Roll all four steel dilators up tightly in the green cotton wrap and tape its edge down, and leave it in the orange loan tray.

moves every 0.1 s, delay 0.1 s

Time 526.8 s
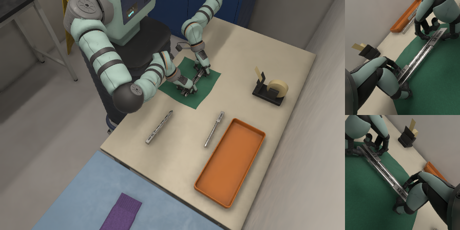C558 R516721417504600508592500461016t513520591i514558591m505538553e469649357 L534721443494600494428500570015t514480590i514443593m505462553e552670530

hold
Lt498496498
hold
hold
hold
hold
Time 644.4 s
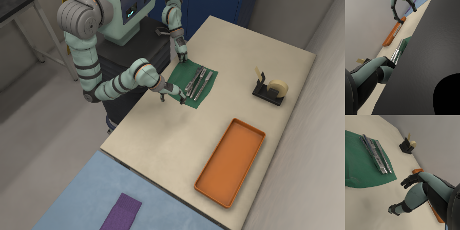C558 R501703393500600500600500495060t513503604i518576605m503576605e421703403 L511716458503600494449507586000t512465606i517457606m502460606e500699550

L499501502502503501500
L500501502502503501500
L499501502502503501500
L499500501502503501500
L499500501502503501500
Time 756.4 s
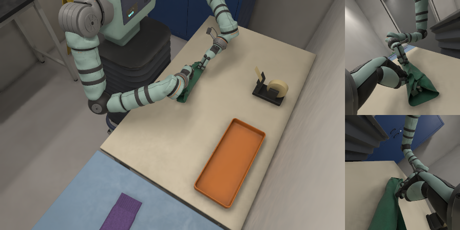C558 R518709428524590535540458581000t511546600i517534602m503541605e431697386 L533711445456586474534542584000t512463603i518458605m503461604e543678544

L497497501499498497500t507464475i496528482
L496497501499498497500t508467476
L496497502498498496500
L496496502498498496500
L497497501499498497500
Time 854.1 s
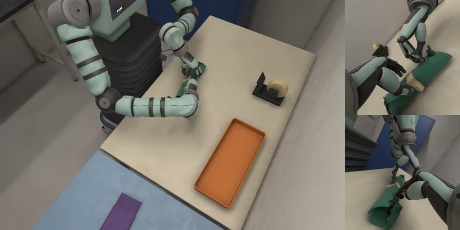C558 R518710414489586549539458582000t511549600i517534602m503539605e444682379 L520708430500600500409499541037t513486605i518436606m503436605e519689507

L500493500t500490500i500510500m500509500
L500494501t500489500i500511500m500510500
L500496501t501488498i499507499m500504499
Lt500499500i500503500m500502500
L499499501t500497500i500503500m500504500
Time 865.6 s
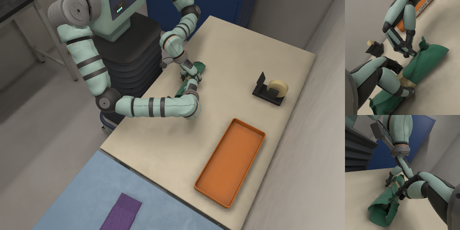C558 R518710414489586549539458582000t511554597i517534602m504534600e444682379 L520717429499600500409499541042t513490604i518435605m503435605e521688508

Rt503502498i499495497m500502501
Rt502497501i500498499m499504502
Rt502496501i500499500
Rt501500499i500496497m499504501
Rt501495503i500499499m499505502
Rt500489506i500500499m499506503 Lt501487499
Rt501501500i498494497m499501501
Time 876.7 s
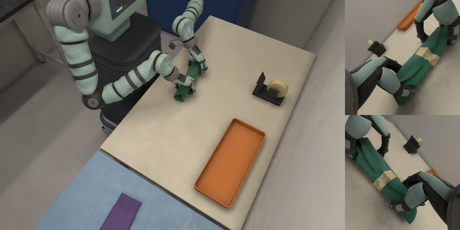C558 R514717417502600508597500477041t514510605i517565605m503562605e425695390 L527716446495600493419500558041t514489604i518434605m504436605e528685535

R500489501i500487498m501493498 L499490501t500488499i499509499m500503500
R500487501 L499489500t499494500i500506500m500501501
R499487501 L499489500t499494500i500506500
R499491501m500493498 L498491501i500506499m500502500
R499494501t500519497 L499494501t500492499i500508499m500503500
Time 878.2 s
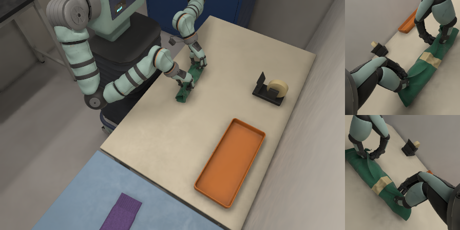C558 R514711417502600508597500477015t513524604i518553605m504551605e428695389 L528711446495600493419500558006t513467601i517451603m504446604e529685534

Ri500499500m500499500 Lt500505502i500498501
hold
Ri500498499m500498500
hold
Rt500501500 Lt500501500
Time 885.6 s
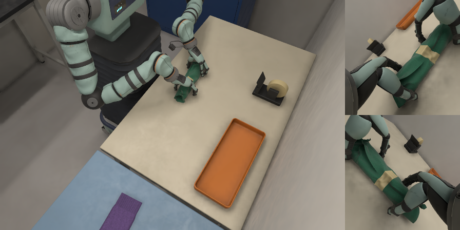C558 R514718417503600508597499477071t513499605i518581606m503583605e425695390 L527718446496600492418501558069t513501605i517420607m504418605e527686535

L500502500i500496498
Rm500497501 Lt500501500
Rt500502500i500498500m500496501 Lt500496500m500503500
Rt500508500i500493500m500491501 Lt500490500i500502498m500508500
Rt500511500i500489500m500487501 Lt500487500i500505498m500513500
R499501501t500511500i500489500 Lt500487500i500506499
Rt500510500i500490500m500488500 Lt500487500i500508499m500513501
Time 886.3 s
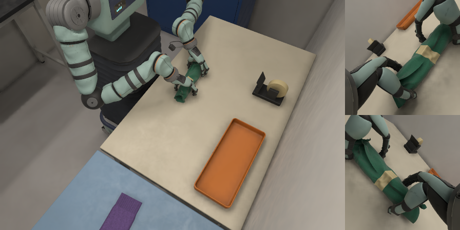C558 R514718417503600508597499477062t513503605i518575606m504581605e425695390 L528718446496600492418501558062t513496604i517422606m504422604e527686535

Rt500510500i500489500m500488500 Lt500488500i500512500m500512501
Rt500510500i500488500m500488500 Lt500489500i500512500m500512501
Rt500505500i500492500m500488500 Lt500491500i500512500m500512500
Rt500498499i500501499m500488500 Lt500500499i500501500m500504500
Rt501515498i500487497m500497499 Lt501483497i500510499m500505499
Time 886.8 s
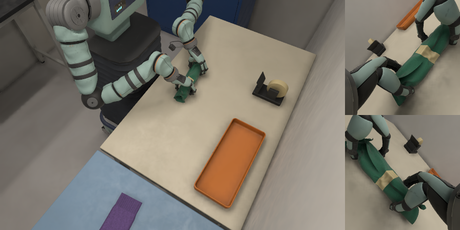C558 R514718417503600508597499477045t513509605i518566606m504566605e425695390 L528718446496600492418501558045t512489605i517431606m504432605e527686535

Rt502532493i499477494m500493498 Lt503467491i500520496m500510498
Rt504545485i499469490m500488496 Lt504457483i499529492m500515496
Lt504457483
Rt504543484i500469489m500488497 Li500529492m500516496
Rt504539483i500473489m500490497 Lt504457482m500517496
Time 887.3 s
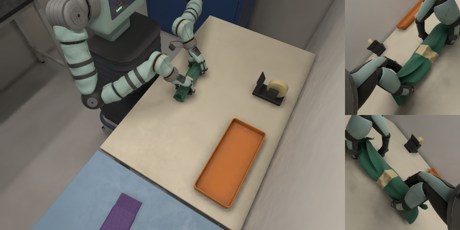C558 R514718417502600508597500476028t514517604i517557604m503557603e425695390 L528718446496600492418501557042t514487604i516432605m504432604e527686535

Ri501473490m500490498 Li501531491m500518496
Rt503536485i502477492 Lt503455481
Rt502530489i500481494m500497501 Lm500519496
Rt501521493i500486496m500499501 Lt503458481i499529491m501518496
Rt499511497i502489497m500500501 L499498500500501501500t502481491i499516495m500508499
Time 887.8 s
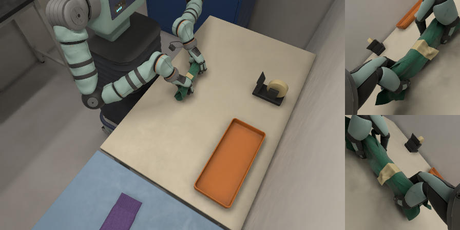C558 R514719417502600509597501476010t515527602i515550604m503549602e425695390 L528719446495600493418500557004t515463599i518447602m503447601e527686535

Rt498504500i502493499m500501501 Lt501490496i500511498m500502501
Rt497496502i502498501m500503502 Lt501496499i501507499m500499502
Lt500501502i501503501m500497503
Lt499508504i501499502m500496503
Lt499509504i501497502m500495503
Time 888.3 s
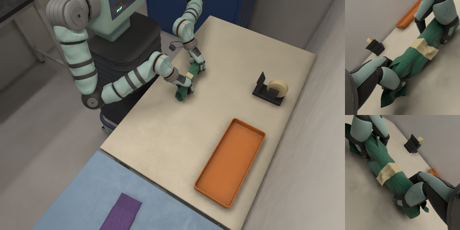C558 R514718417502600508597500476014t514524604i517550605m503551604e425695390 L528719446495600493418500558000t514462600i517450603m504452602e527686535

Lt499505502i501498501m500497502
Lt499502501
Lt499502501i500499501m500498502
hold
hold
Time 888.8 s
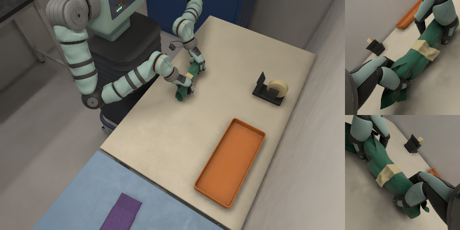C558 R514718417502600508597500476015t514523604i517550606m503551604e425695390 L527718446495600493418500558009t514470604i518447605m504451604e527685535

hold
hold
R499498500 L499498500
R499494500 L499495500
R499490500t499502500 L500491500t500498500i500502500e504497498
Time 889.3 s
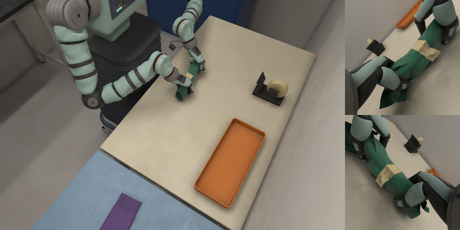C558 R514718417502600508597500476016t513522605i517550606m503551605e425695390 L527718446495600493418500558012t513473605i518446606m504450605e527686535

R499487501 L499487501i500503499e505496498
R499484501 L498483501m500502499
R499482501i500497499m500499500 L499481501
R499481501 L499481501
R499483500 L499484500
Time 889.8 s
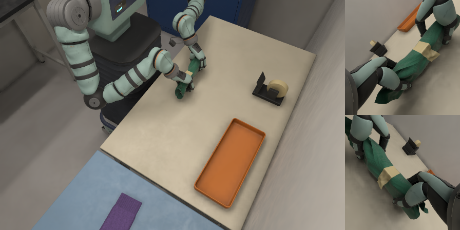C558 R514712417502600508597500477017t513521605i517550606m503552605e427695390 L528712446495600493418500558017t513475605i518444606m504448606e529684534

R499490500 L499490500
hold
R499497501
hold
B500499500
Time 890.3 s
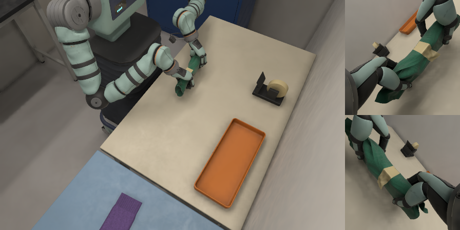C558 R514708417502600508597500476017t513521605i518550606m503551605e429695390 L528708446494600493418500558017t513475606i518445606m504448606e529684533

B502493500
B504486500
B505484500
B503490500
hold
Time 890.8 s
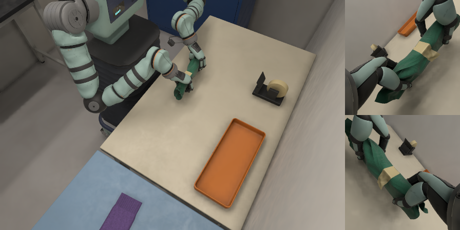C558 R512708410502600509597500476017t513521605i518550606m503551605e427695384 L526708439495600493418499558017t513475606i518445606m504448606e528684527

hold
B500500500
B501498500
B501497500
B501496500
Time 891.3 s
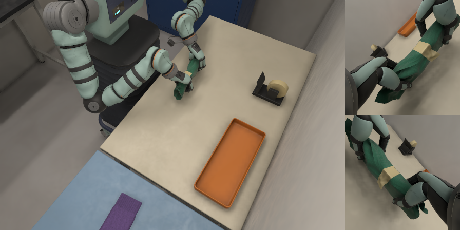C558 R513708412502600508597500477017t513521605i518550606m503551605e427695384 L526708441494600492418500558017t513475606i518445606m504448606e528684527

B501496500
B501496500
B501495500
B502495500
B502494500
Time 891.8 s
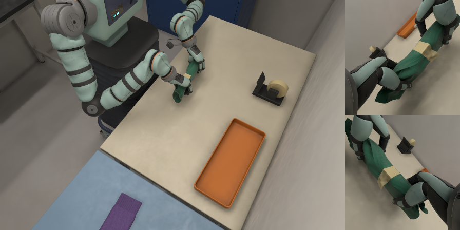C558 R512708409502600508597500477017t513521605i518550606m503551605e426695382 L525708438494600493418500558017t513475606i518445606m504448606e527684524

B502493500
B502493500
B502493500
B502492500
B503492501
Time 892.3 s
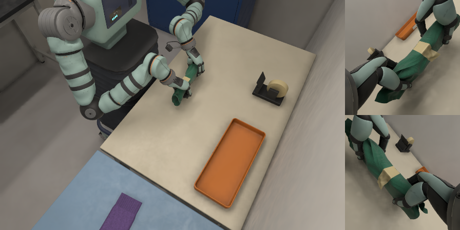C558 R511708404502600508597500476017t513521605i518550606m503551605e426695378 L524708434494600493418500558017t513475606i518445606m504448606e526684521

B503492501
B502491500
B502491500
B503491500
B503490500
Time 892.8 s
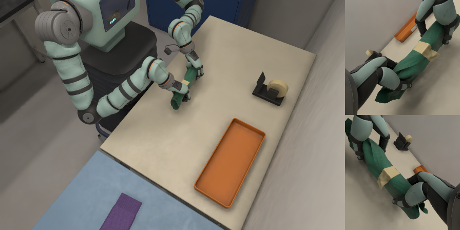C558 R510708400502600508597500477017t513521605i518550606m503551605e424695373 L523708429494600493418500558017t513475606i518445606m504448606e525684516

B503490500
B503490500
B503490500
B503490500
B503489500
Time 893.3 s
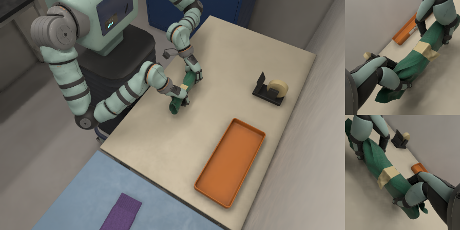C558 R508708394502600508597500477017t513521605i518550606m503551605e423695368 L522708423494600493418500558017t513475606i518445606m504448606e523684511

B503489500
B503490500
B503490500
B503490500
B503490500
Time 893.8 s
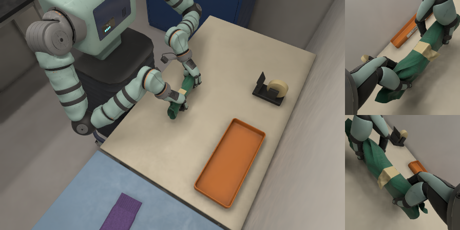C558 R507708388502600508597500477017t513521605i518550606m503551605e421695361 L520708417494600493418500558017t513475606i518445606m504448606e522684504

B503490500
B503490500
B503490500
B503490500
B503491500
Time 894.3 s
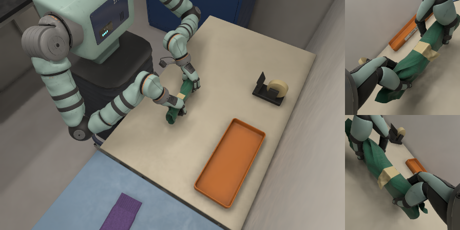C558 R505708383502600508597500477017t513521605i518550606m503551605e420695356 L519708412494600493418500558017t513475606i518445606m504448606e521684499

B503491500
B502492501
B502492501
B502492500
B502492500
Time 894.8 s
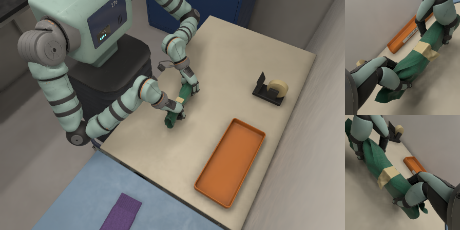C558 R504708378502600508597500477017t513521605i518550606m503551605e419695352 L518708407494600493418500558017t513475606i518445606m504448606e519684494

B502493500
B502494500
B502494500
B502495500
B501495500
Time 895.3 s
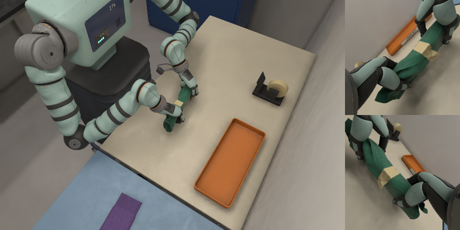C558 R503708374502600508597500477017t513521605i518550606m503551605e418695347 L517708403494600493418500558017t513475606i518445606m504448606e518684490

B501496500
B501496500
B501497500
B501497500
hold
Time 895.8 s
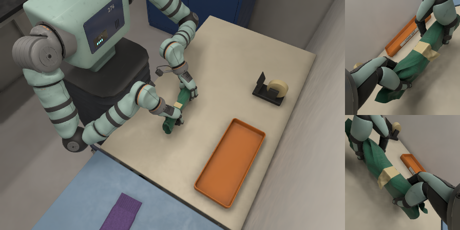C558 R503708372502600508597500477017t513521605i518550606m503551605e417695345 L516708401494600493418500558017t513475606i518445606m504448606e518684488

B501499500
L499497501
B500498500
B502492500
B504485500
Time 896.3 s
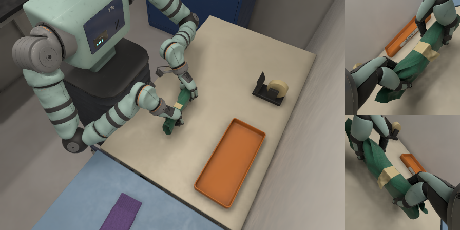C558 R503708371502600508597500477017t513521605i518550606m503551605e417695344 L516708401494600493418500558017t513475606i518445606m504448606e517684487

B504485500
hold
hold
hold
hold
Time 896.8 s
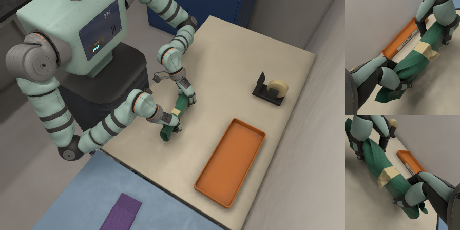C558 R501708366502600509597500477017t513521605i518550606m503551605e416695339 L514708395495600493418499558017t513475606i518445606m504448606e516684482

hold
hold
hold
hold
hold
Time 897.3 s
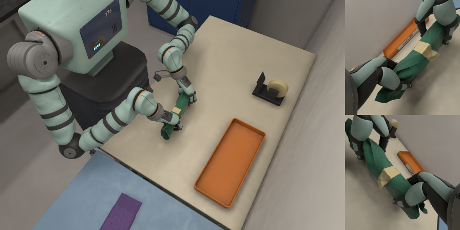C558 R501708366502600509597500477017t513521605i518550606m503551605e416695340 L515708395494600493418500558017t513475606i518445606m504448606e516684482

hold
hold
hold
hold
R509493494 L509493494
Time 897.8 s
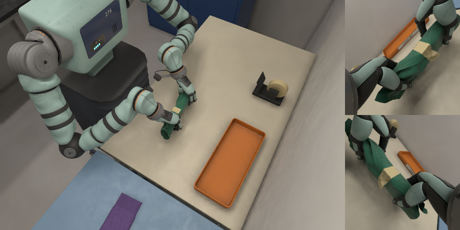C558 R501708367502600508597500477017t513521605i518550606m503551605e416695340 L515708396494600493418500558017t513475606i518445606m504448606e516684482

R519490488 L519490488
R526489482 L526490482
R529490478500501500500 L530490478500501500500
R529492474500502500500 L532491474500502500500
R528494472500502499500 L531494471499502499500
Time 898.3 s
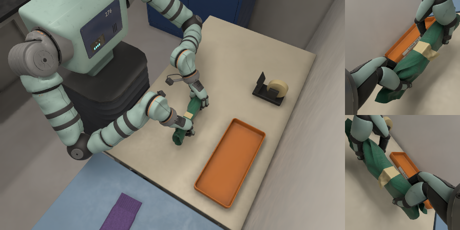C558 R514705358502600509597501476017t513521605i518550606m503551605e425690337 L528705387494600493419499558017t513475606i518445606m504448606e521680477

R528496471499503499500 L531496470499503499500
R528497471499503499500 L531497470499503499500e510483475
R528497471500503499500 L531497469499503500500
R528497470500503499500 L531497469499503500500
R528497470499503499500 L531497469499503499500
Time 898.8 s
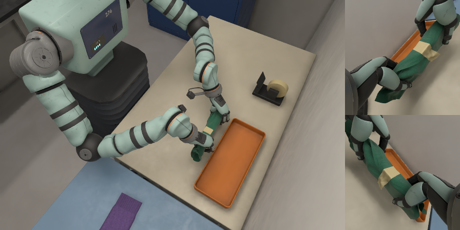C558 R531704342502600509596500471017t513521605i518550606m503551605e436683333 L546704370493600494422499563017t513475606i518445606m504448606e526671463

R528497471499503499500 L531497469500503499500
R527499472499503499500 L530499471500503499500
R524503474 L528503473499502499500
R518511482500501499500 L520511482
R511518490500501499500 L512517490499501499500
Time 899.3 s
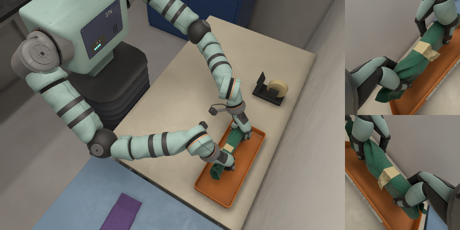C558 R547707326503600509594500466017t513521605i518550606m503551605e450672333 L563707353493600494425498566017t513475606i518445606m504448606e525661442

R505518496 L505518496
R501515500 L501515500
R499512501499500500500 L499512502
R498508501 L498509502
R498503501 L498504502
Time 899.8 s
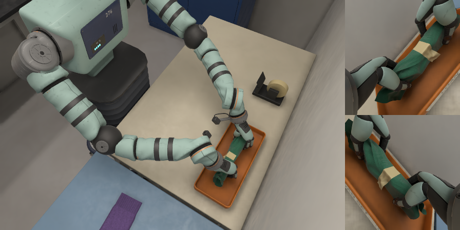C558 R549716324503600508594500466017t513521605i518550606m503551605e451672335 L565716352493600494426499567017t513475606i518445606m504448606e522662438

Ri500497500
hold
hold
Rt500503499
hold
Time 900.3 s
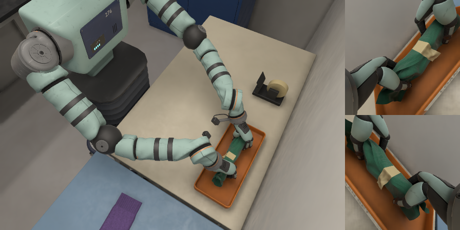C558 R548717324503600508594500466016t513522605i518549606m503551605e451673335 L565717352494600494426500567016t513475606i518445606m504448605e521662438

R499499501i500498499 Lt499496499i500502500m500501500
Rt500500499i500503500m500504501 Lt499501499i500499500m500496500
R499498501t500497500i500509500m500508501 Lt499505499i500496500m500492500
R499497501t500496500i500511499m500509500 L499498501t500507499i500495499m500491500
Rt500496500 L499497501t500507499i500495499m500491500
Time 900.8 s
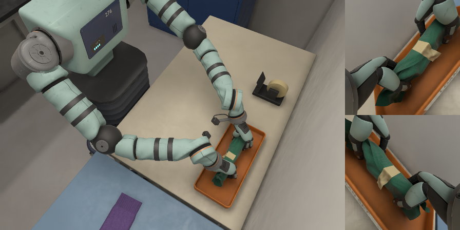C558 R548717324503600508594500466022t513521604i518554606m503556606e451673335 L565717352494600494426499567022t513478605i518442606m504444605e521662438

R499497501i500506499 Lt500504500
Rt500499500m500502500 Li500499500
R499497501 Lm500500501
Lm500501500
Ri500499500
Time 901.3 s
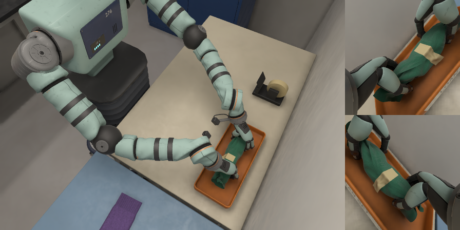C558 R549716324503600508594500466032t513517604i518562605m503561605e451673335 L565717352494600494426499567033t513483605i518438605m504437605e521662438

Li500501500m500501500
Lm500501500
Li500502500
R499497501 L498497502t500499499
Ri500499501
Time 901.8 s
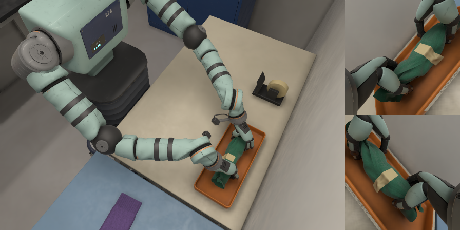C558 R549716324503600508594500466032t513517604i518562605m503561605e451673335 L565717352494600494426499567032t513484605i518438605m504439605e521662438

hold
Ri500499500 Lt500499500
Rt500501500 Lt500497500i500502500m500501500
Rt500499500i500502500m500503500 Lt500496500i500503500
R499497501t500492500i500509500m500508500 L499497502t500501500i500499500m500497500
Rt500484499i500516499m500513500 L499496502t500511501i500490501m500488501
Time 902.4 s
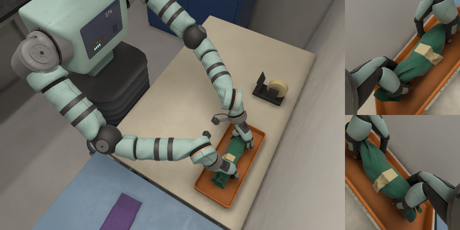C558 R549716324503600508594500466034t513516605i518562606m503563605e451673335 L565717352494600494426499567030t513482604i518439606m504440605e521662438

R498497501t500483499i500521498m500515500 Lt500518501i500484500m500483500
R498497501t500489500i500512499 Lt500516500i500484499m500485500
Ri500504500 Lt500511499i500491499
Ri500498501
R499497501i500497501 L499497501t500502500
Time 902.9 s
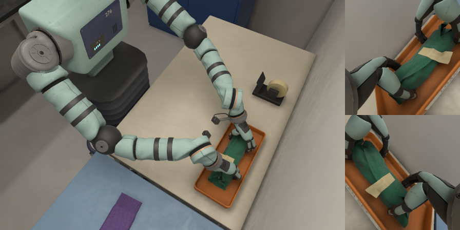C558 R548716324503600508594500466068t513499605i518580605m503579605e451673335 L565716352493600494426499567066t513500604i518421605m504421605e522662439

R499495501t500501500 L499495501
R499488501i500499500 L498488501
R499481501 L498480501t500499500
R499478501 L499477502
R499477501 L499476502
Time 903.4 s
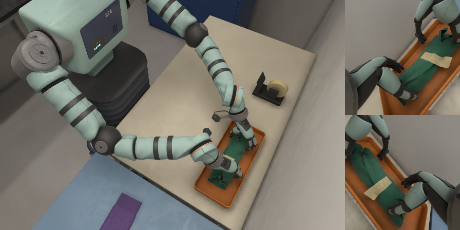C558 R548710324503600508594500466066t513500605i518578605m503579605e451672334 L565710352494600494426500567066t513500605i518421605m504421605e523661440

R499477502 L499477501
R499479501 L499480501e505490500
R499487501 L499487501
L499494502
R499498501
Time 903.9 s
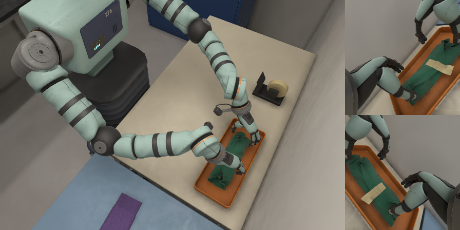C558 R548701325503600508594500466066t513500605i518579605m503579605e452669332 L565702352494600494426500567066t513500604i518421605m504421605e526657441

hold
hold
hold
R498506502499500498500t500495500i500505500m500505500 L498506501498500498500t500505500i500495500m500495500
R498514504499501497500 L497514502497501496500
R498517504499501497500 L497517503498501497500
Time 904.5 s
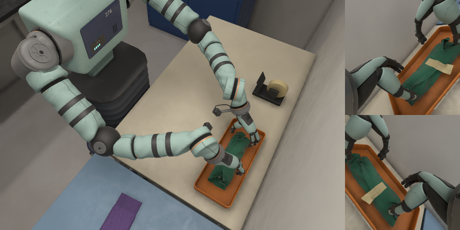C558 R548704325505600507594498466071t513498605i518581605m503581605e451670332 L565704352495600492426502567071t513502604i518419605m503419605e526658442

R498517503499500497500t500498500 L498516503498500498500t500502500
R498515502 L498515502
R498514501 L499514501
R499513501 L499513501
R499513501 L499512501
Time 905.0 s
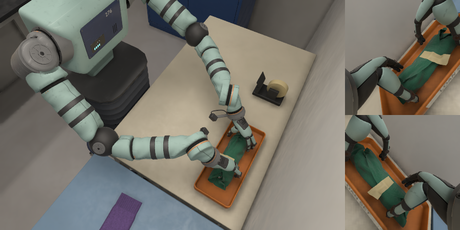C558 R548714326508599507594495465076t513495605i518584605m503584605e448675334 L564714353498599490426505567076t513505604i518416605m503416605e523664443

R499510501 L499509501
R499506501 L499506501
R499502501 L499503501
hold
hold
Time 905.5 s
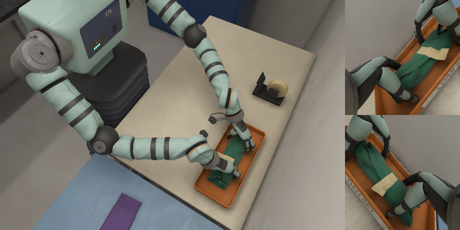C558 R548717326508599506594495465076t512495605i518584605m503584605e449675335 L564717353498599490426505567076t512505604i518416605m503416605e522664442

hold
Rt500505500i500494500m500494500 Lt500494500i500506500m500505500
Rt500511500i500488500m500489500 Lt500489500i500511500m500511500
Rt500512500i500488500m500488500 Lt500487500i500512500m500512500
Rt500513500i500494500m500494500 Lt500486501i500505500m500510500
